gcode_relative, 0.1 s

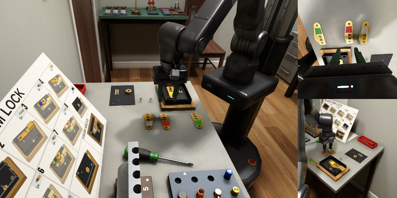R 529 6 75, -1 0 -100, 88 -48 -1, 43. Base. Camera 942 434 489, -50 -65 -58, -81 59 3

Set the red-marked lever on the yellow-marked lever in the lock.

G91 G1 X4.1 Y4.8 Z-12.2
